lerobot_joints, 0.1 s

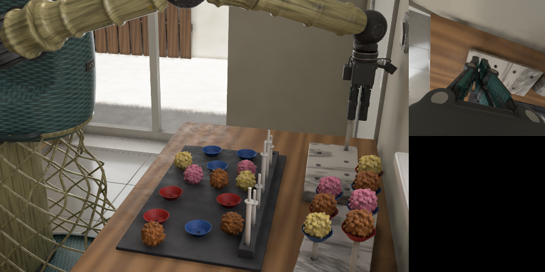R joints 112 6 39 51 -40 -72 28, 991 -65 145, 0 1 -100, -3 -100 -1, 5. Torso joints 602. Base. Camera 842 -1386 627, -18 90 -40, 98 20 0
{"j1.pos": 111.7, "j2.pos": 5.8, "j3.pos": 39.2, "j4.pos": 50.6, "j5.pos": -39.9, "j6.pos": -72.2, "j7.pos": 28.0, "grip.pos": 4, "t1.pos": 602.3, "forward.pos": 0.0, "left.pos": 0.0, "turn_left.pos": 0.0}

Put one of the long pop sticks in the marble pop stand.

{"j1.pos": 111.6, "j2.pos": 5.8, "j3.pos": 39.2, "j4.pos": 50.5, "j5.pos": -39.9, "j6.pos": -72.2, "j7.pos": 27.9, "grip.pos": 18, "t1.pos": 602.2, "forward.pos": 0.0, "left.pos": 0.0, "turn_left.pos": 0.0}
